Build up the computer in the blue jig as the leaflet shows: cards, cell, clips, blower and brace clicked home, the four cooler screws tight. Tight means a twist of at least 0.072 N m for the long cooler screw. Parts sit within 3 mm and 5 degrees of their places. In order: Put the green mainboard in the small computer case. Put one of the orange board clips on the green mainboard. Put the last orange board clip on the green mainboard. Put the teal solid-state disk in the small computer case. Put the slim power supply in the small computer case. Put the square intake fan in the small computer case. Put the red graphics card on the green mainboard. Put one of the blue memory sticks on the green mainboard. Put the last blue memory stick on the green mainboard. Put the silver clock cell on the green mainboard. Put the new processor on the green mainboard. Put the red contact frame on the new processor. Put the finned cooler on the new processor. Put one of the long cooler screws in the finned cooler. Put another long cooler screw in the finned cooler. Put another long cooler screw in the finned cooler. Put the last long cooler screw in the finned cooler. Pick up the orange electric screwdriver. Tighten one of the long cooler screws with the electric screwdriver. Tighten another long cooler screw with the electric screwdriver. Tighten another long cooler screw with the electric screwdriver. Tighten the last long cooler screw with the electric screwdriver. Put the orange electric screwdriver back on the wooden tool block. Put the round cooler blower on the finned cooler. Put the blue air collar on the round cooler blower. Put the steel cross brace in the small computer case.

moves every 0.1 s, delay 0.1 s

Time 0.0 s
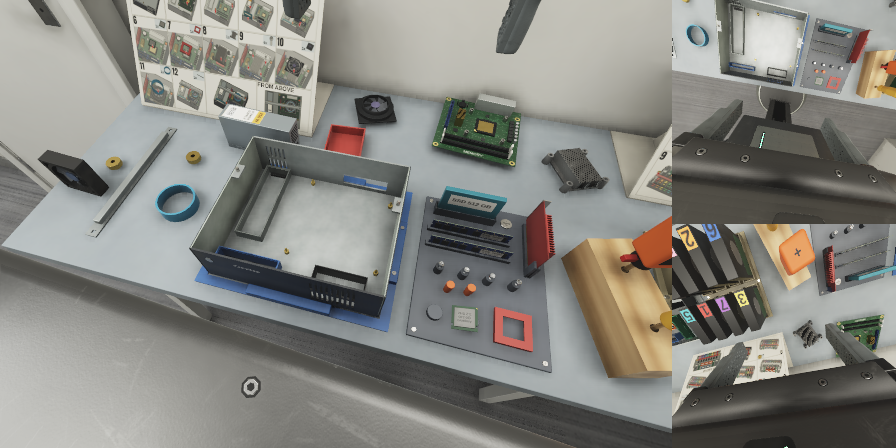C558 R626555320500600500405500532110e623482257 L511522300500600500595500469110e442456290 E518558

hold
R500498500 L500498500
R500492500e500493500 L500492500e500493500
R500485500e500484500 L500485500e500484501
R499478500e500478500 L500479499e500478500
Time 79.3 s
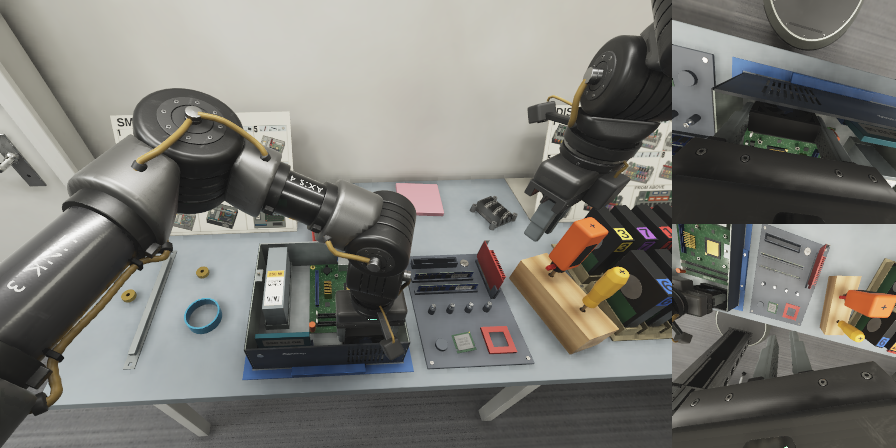C547 R575585328500600500586500552017e625502296 L516646318500600501400500496083e463547323 E497547

hold
hold
R500502502500501500500 L500496500
R502506505500502500509 L500491500
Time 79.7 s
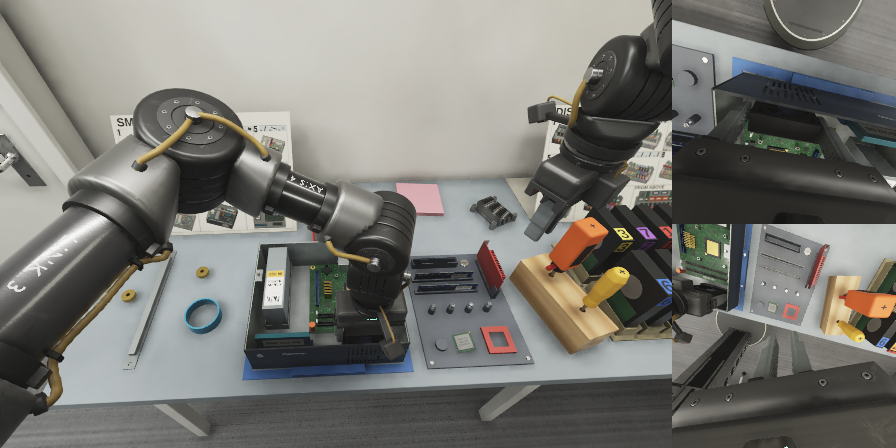C547 R575585329500600500586500552017e625502296 L516646318500600501400500496087e463547323 E497547

R506515511500505500500 L499481500
R509524517500509500500 L498473500500501500500
R513532523500512499500 L492470500500505500500
R515538527500514499500 L483470501500509500500
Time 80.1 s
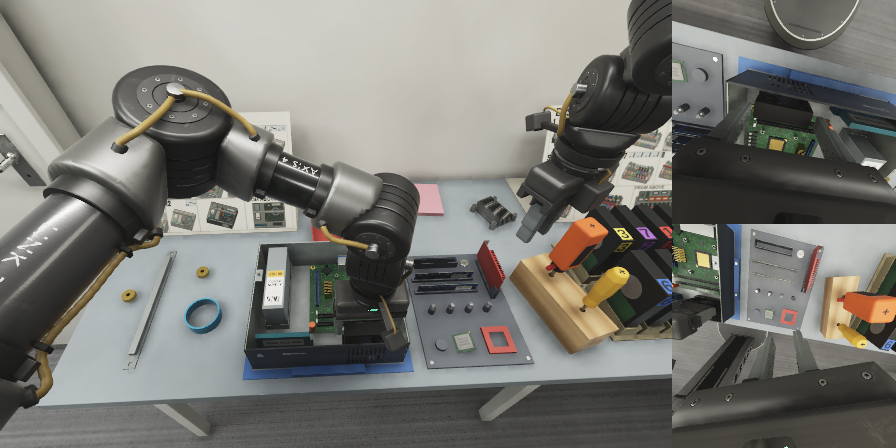C547 R578595336500600499591500541026e625508300 L514636318500600502400500499087e460539324 E497547

R515541530501514500500e498524516 L470471501499515500500
R515541530501514500500 L459472502499521500500e461469501
R515541530501515500500 L453473502500525501500
R514542529501514500500e497533516 L451473501500526501500
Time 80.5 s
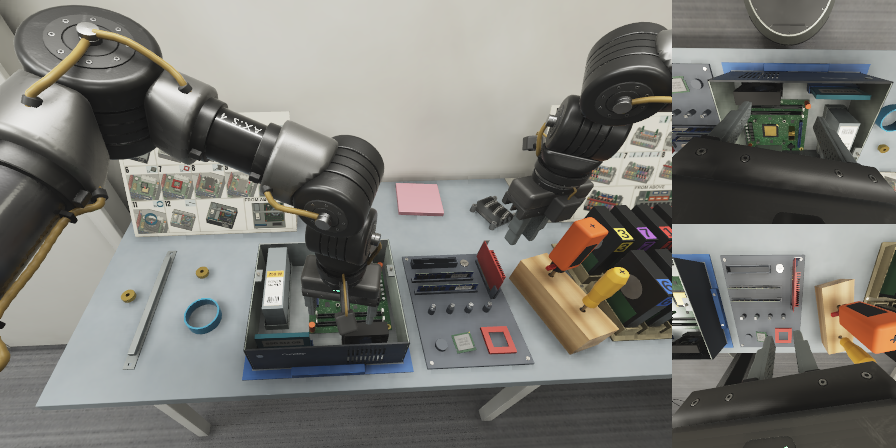C547 R585613348500600499598500520026e624519307 L499623319500600502404500527087e445526324 E497547

R514543527501513500500e498537515 L452475501499526500500
R513544523501512500500 L451475501499526500500
R508541516501508500500 L450476502499526501500
R503536508 L449476501499527501500
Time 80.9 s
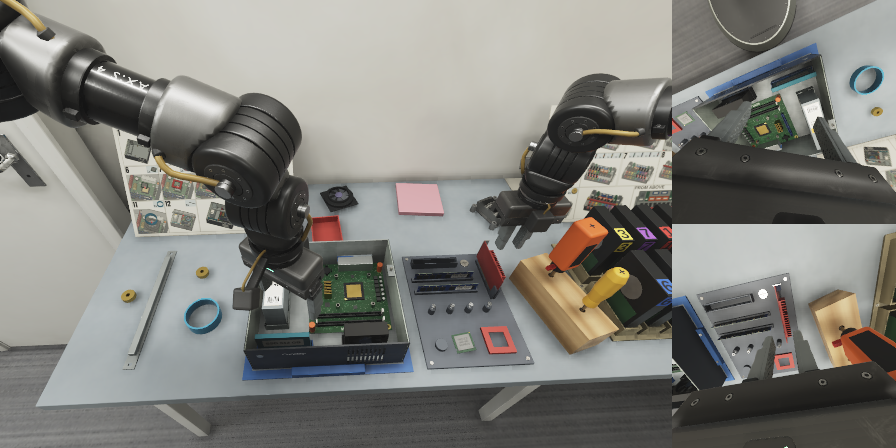C547 R590629357500600499600500505026e622531312 L481614319501600501418500558087e428519322 E497547

R500525503501501500500 L449476501500527501500
R500513500 L450476501500527501500
L450476501500527500500e451482472
L450476501499527500500
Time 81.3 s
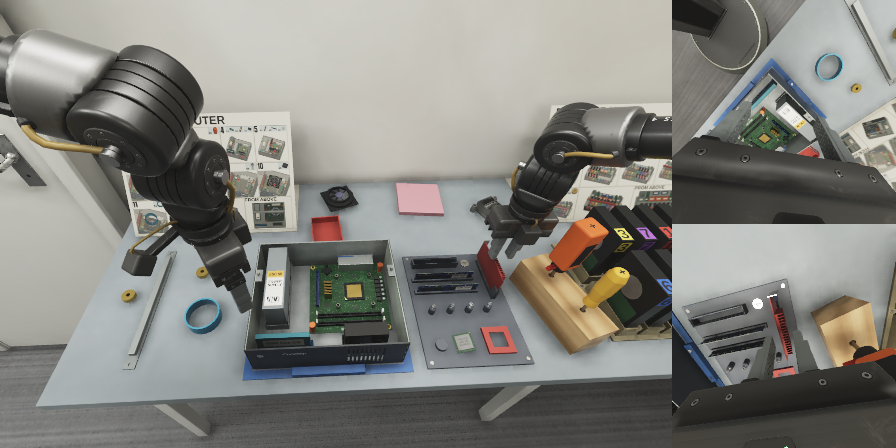C547 R591639358500600500600500503026e621538315 L457603320500600501451499587087e400509311 E497547

L450476501499527501500
R499500500 L449476502500527501500
L451477502500527501500e462491465
R500500500 L453479502500526501500e470485463
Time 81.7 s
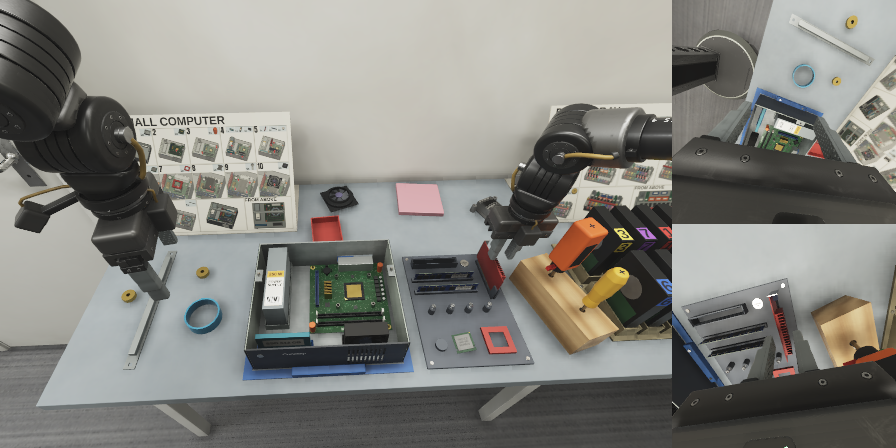C547 R591639358500600500600500503026e621538315 L438594321500600501484499599087e386506300 E497547

L458481502499523501500e476485466
L466484501499518500500
L478490501500512500500
L488495501500507501500
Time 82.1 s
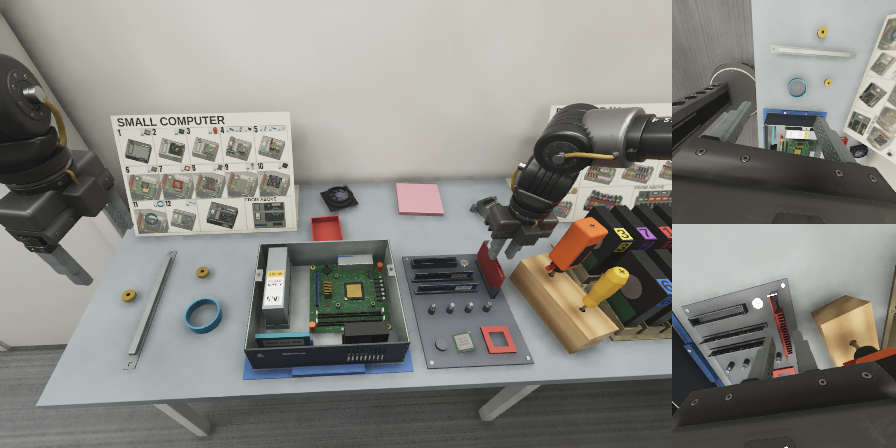C547 R591638359500600500600500503026e621538315 L421586322501600500515500599087e374501286 E497547

L495498501500503501500
hold
hold
hold
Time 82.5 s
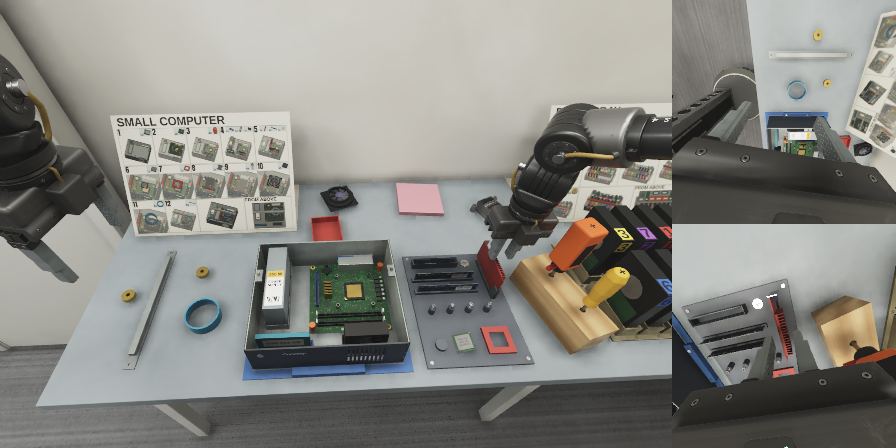C547 R591639358500600500600500503026e621538315 L419585322500600500519500598087e372501284 E497547

R500502500
R500505501
R500511501
R500515500
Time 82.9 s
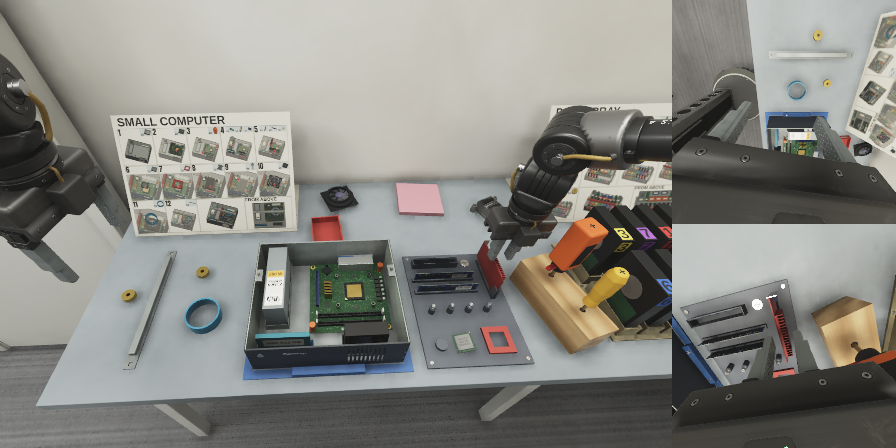C547 R591641359500600500600500503026e621540315 L419585322500600500519500598087e373501284 E497547

R500518500
R500517500500500499500e500515502
R500513499e500515501
R500507500500500500500
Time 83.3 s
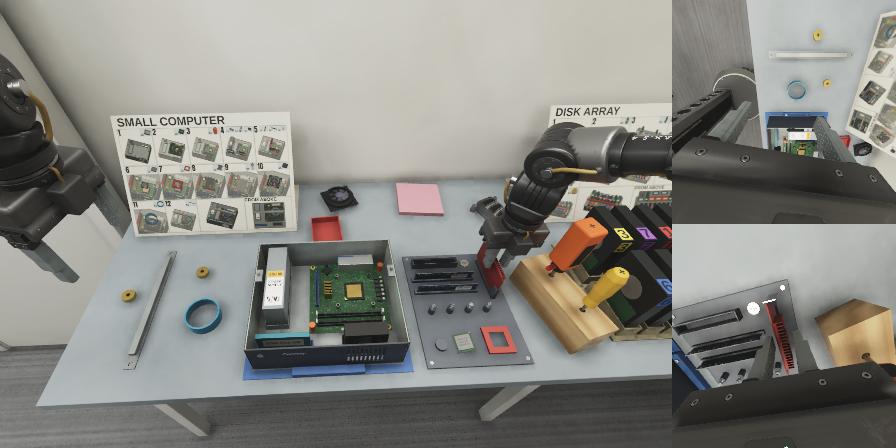C547 R591648359501600500600499503026e620546316 L419585322500600500519500598087e372501284 E497547

hold
hold
R500500499500500500474
hold
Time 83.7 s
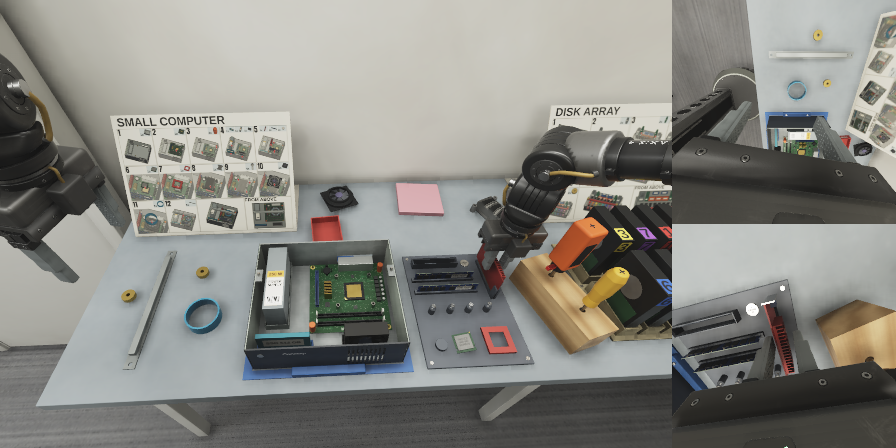C547 R591648359500600500600500503026e620546316 L419585322500600500519500598087e372501284 E497547

R500500500
hold
hold
hold
R501497500
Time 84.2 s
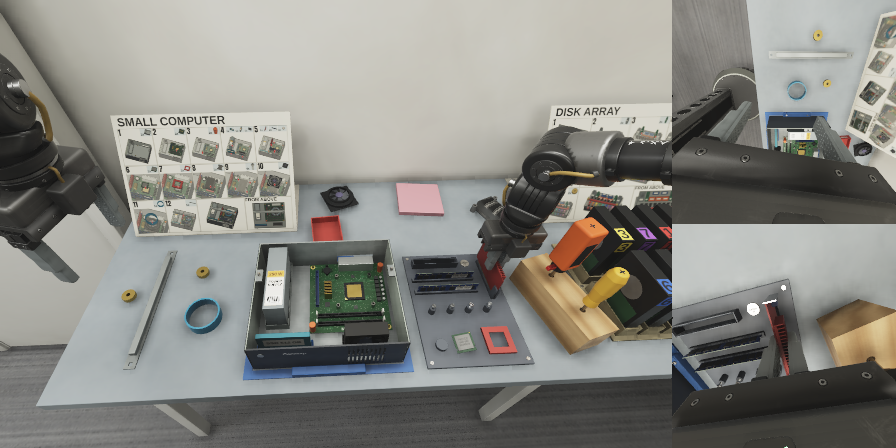C547 R590648359500600500600500503012e620546316 L419585322500600500519500598087e373501284 E497547

R501492500
R501482500
R499474500
R490471499
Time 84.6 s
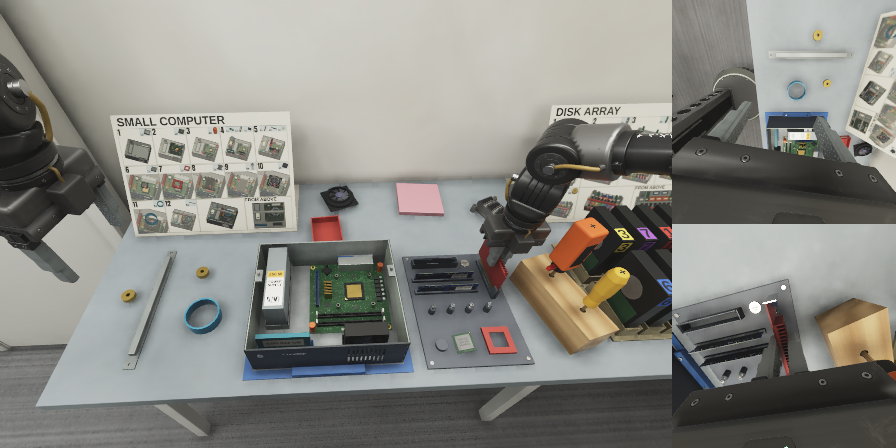C547 R590642359500600500600500503012e621542315 L419585322500600500519500598087e372501284 E497547

R477471497
R464472496
R456473496
R453476496e474484513
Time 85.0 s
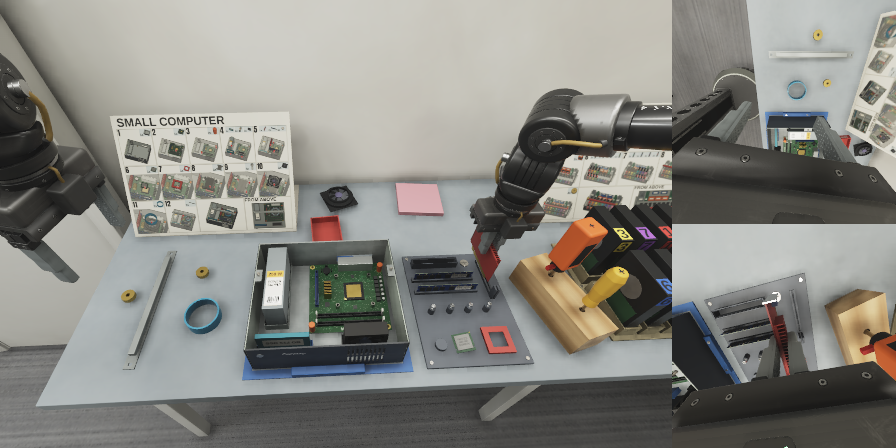C547 R577630357500600500600500503012e616536318 L419585322500600500519500598087e372501284 E497547

R451477496e472485513
R451480495e469487513
R451482495e466488513
R449484495e462489513
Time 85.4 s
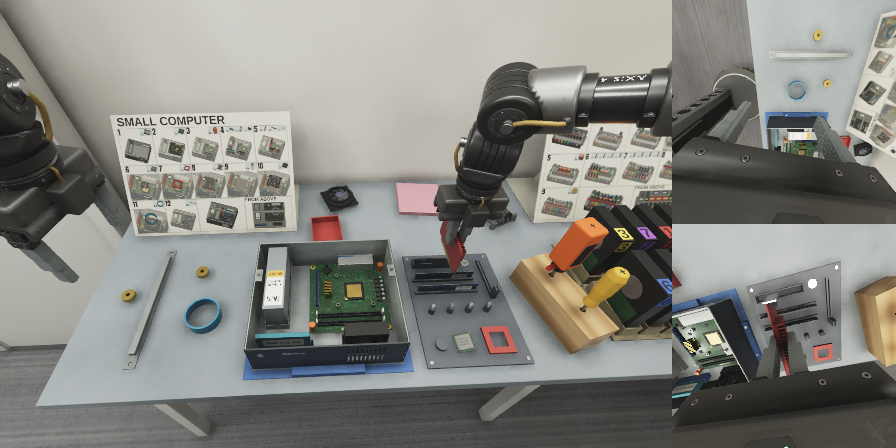C547 R559622356500600500600500503012e606531322 L419585322500600500519500598087e372501284 E497547

R449487495e459485511
R448490495e456484509
R448493495
R448497494
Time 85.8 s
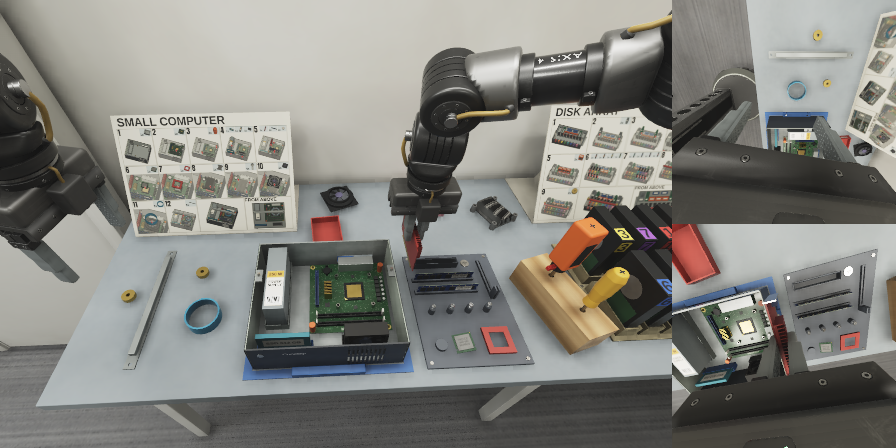C547 R534617354501600500600499503012e584525328 L419585322500600500519500598087e373501284 E497547

R447501494
R447505495
R449509495
R451514495
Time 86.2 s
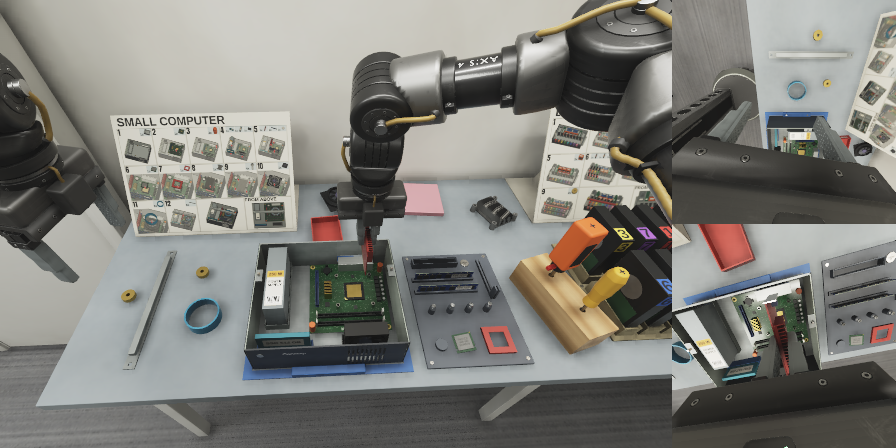C547 R514618352501600500600499503012e569527330 L419585322500600500519500598087e373501284 E497547

R454520495
R462528497
R472534498
R484535498 L501500500
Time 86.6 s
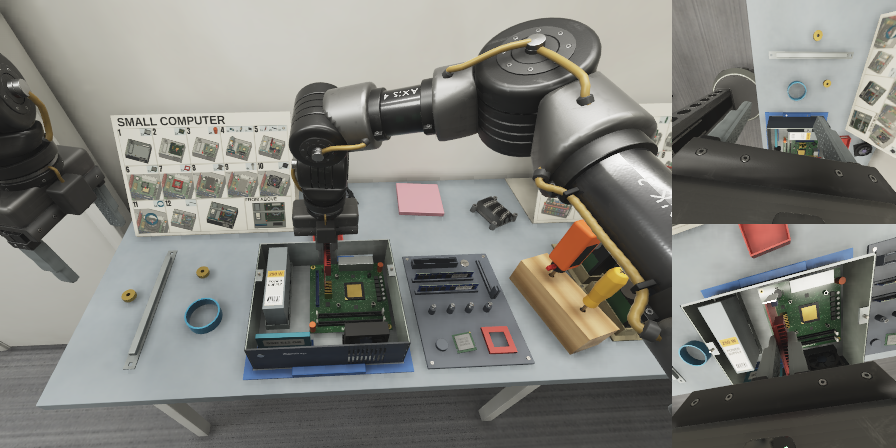C547 R496628350501600500600499503012e551534331 L419585322500600500519500598087e373501284 E497547

R493532499
R499522500e495512500
R501512500
R501504500
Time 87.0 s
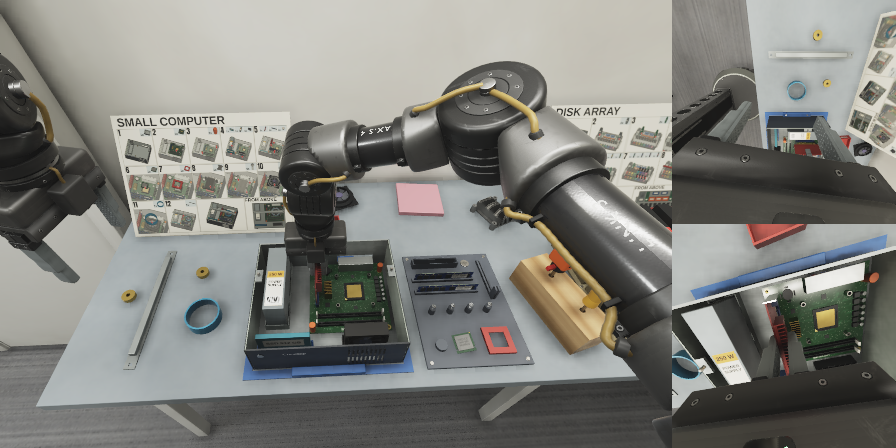C547 R493641350500600500600500503012e544544330 L419586322500600500519500598087e372502284 E497547

hold
hold
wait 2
R500502499
R500505499500499500500
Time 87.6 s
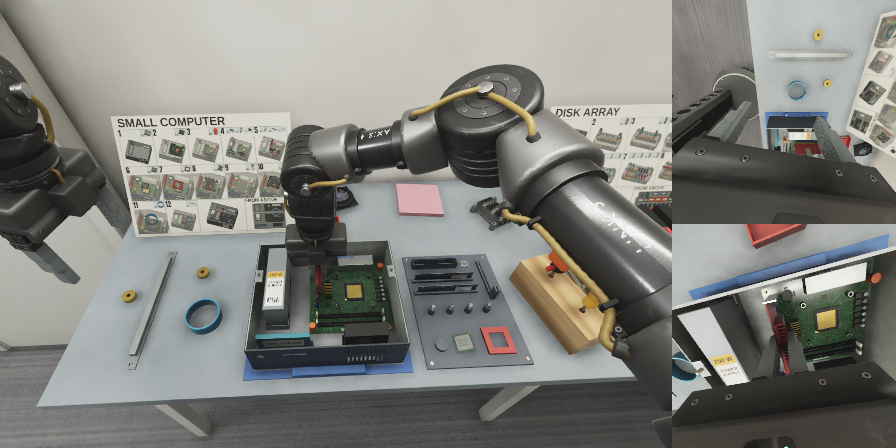C547 R493642350500600500600500503012e544545330 L419586322500600500519500598087e372502284 E497547

R500507499
R500507500
R500507499
R500505499
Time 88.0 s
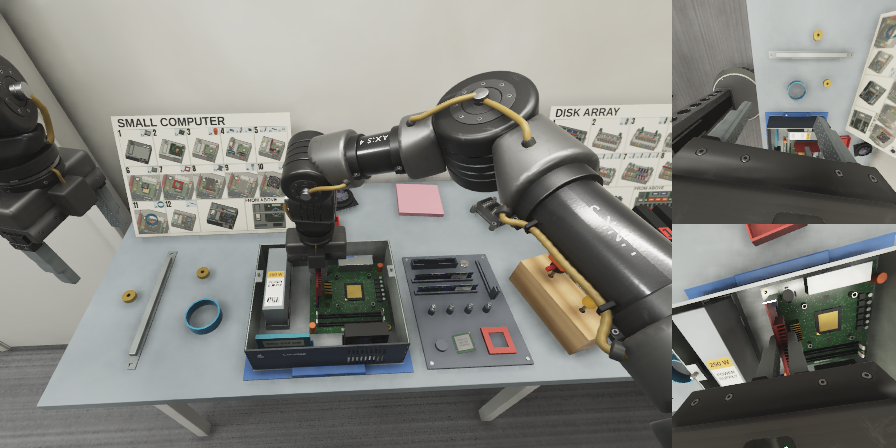C547 R493644350500600500600500504012e544547330 L419586322500600500519500598087e373502285 E497547

R500504500
hold
hold
R501503500
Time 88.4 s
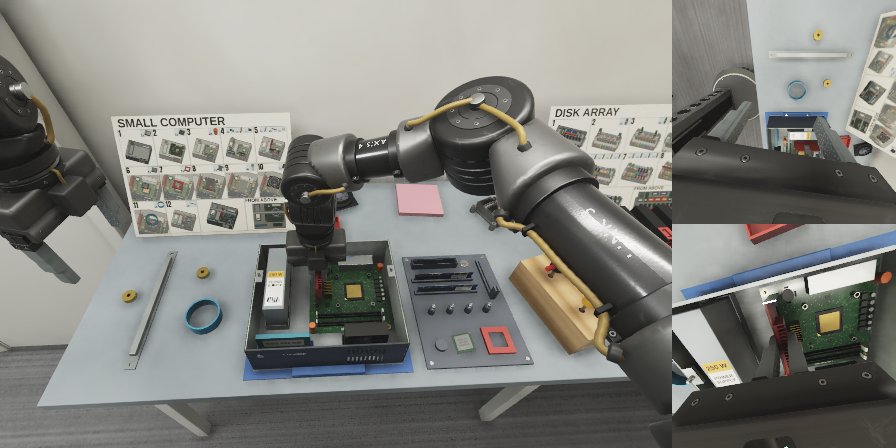C547 R493645350500600500600500504012e543548331 L419586322500600500519500598087e372502285 E497547

R501506500
R501510500
R501514500
R501516500
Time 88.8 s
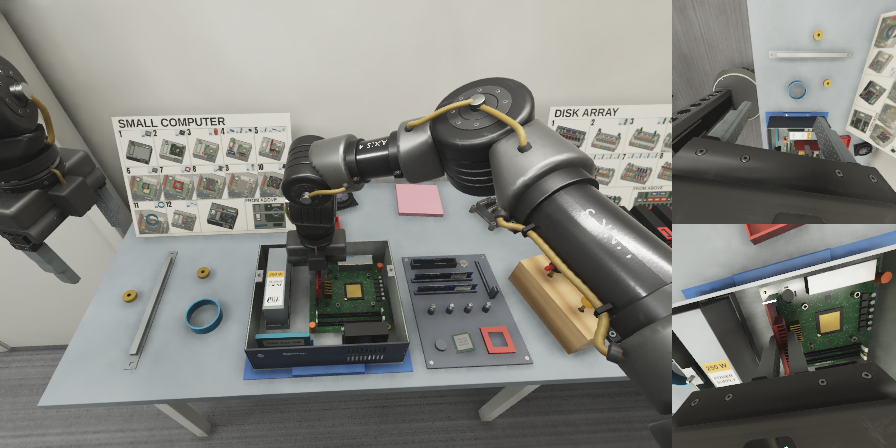C547 R493646351500600500600500504012e543548331 L419586322500600500519500598087e372502285 E497547

R501519500
hold
hold
hold
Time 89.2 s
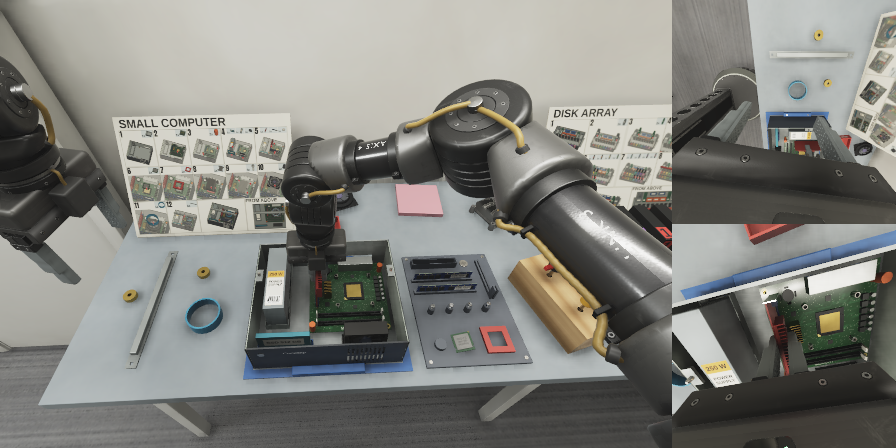C547 R493646351500600500600500504012e543548332 L419586322500600500519500598087e372502286 E497547

R501516500
R501513500
R500508500
R500503500
R500499500
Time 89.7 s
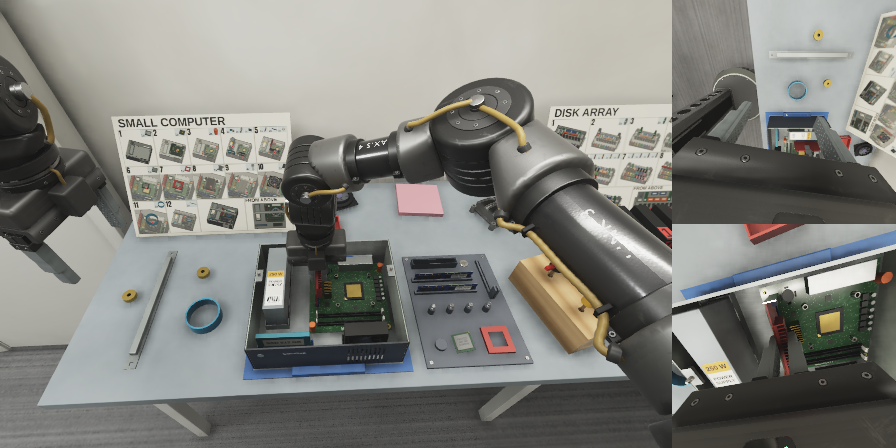C547 R493646350500600500600500504012e543548331 L419586322500600500519500598087e372502285 E497547

R500497500
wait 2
R500497500500500500510
R500497500500500500508
hold
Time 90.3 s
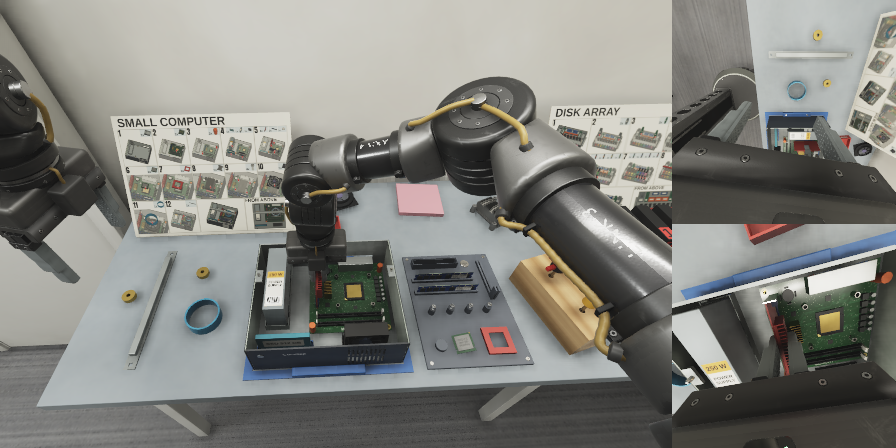C547 R493646350500600500600500504012e544548330 L419586322500600500519500598087e372502284 E497547

hold
hold
hold
R501499499
R501498499
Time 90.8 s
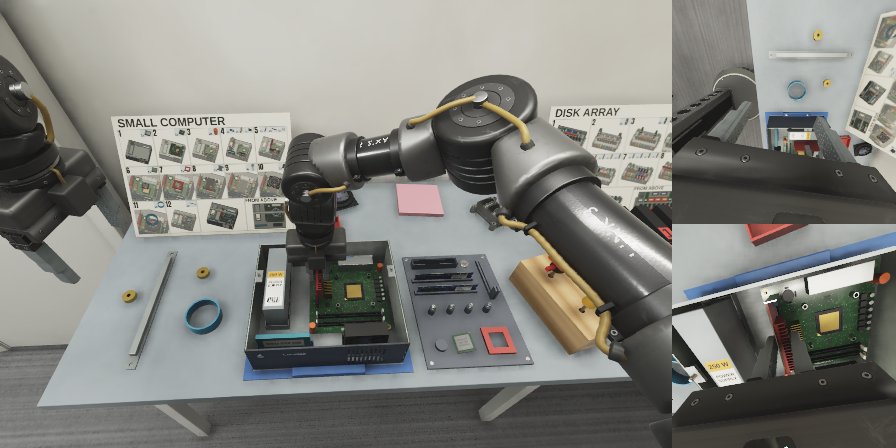C547 R493645350500600500600500504020e544547331 L419586322500600500519500598087e373502285 E497547

R501493500
R500483500
R501475499500501500500
R510472499500507500500
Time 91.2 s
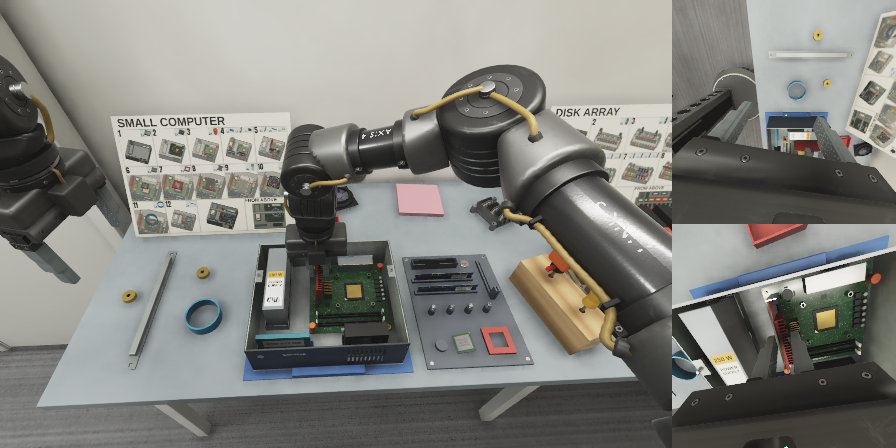C547 R493638350500600500600500504020e545543330 L419586322500600500519500598087e373502284 E497547

R522475499500514500496
R535481500500521500500
R546486500499528500500e544489503
R553490500499532500500e549486501
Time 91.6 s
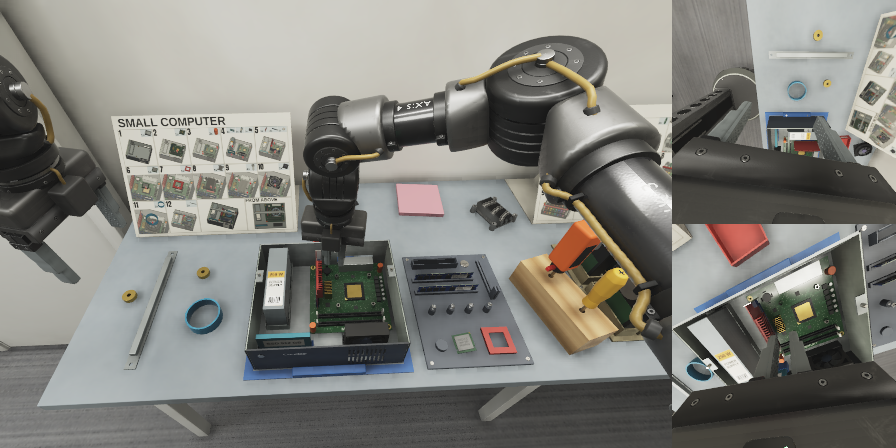C547 R507629350500600500597500474016e560536332 L419586322500600500519500598087e373501284 E497547

R553493499500533500500e550488498
R554497499500534500500
R554502499499534500500
R554505500499534500500
